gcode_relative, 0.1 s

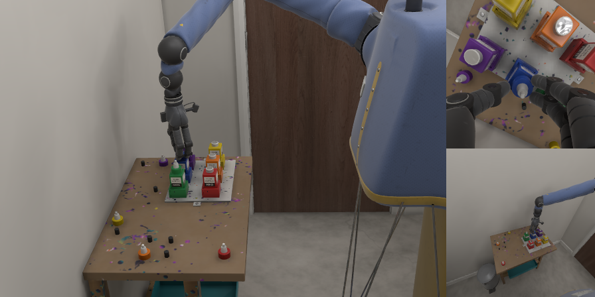R 726 -242 121, -1 0 -100, -47 88 0, 31, tips 0 -28 176, 15 26 178, -15 25 177. Base. Camera 412 1325 946, 9 -88 -46, -100 -7 -6

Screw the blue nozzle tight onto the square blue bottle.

G91 G1 X-0.1 Y0.3 Z0.2 A0.0 B-0.4 C10.5 S30.9
